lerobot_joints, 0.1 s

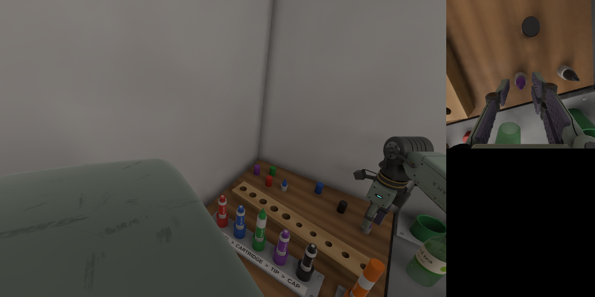R joints 12 98 -90 74 -83 92 -35, 786 259 849, 1 0 -100, 99 12 1, 38. Torso joints 611. Base. Camera 198 80 1364, 39 76 -52, 89 -46 0
{"j1.pos": 12.2, "j2.pos": 97.6, "j3.pos": -90.1, "j4.pos": 73.6, "j5.pos": -83.1, "j6.pos": 91.9, "j7.pos": -35.4, "grip.pos": 32, "t1.pos": 611.3, "forward.pos": 0.0, "left.pos": 0.0, "turn_left.pos": 0.0}

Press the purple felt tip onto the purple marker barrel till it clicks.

{"j1.pos": 12.4, "j2.pos": 96.1, "j3.pos": -91.2, "j4.pos": 74.4, "j5.pos": -84.2, "j6.pos": 90.2, "j7.pos": -35.0, "grip.pos": 26, "t1.pos": 611.3, "forward.pos": 0.0, "left.pos": -0.1, "turn_left.pos": 0.0}
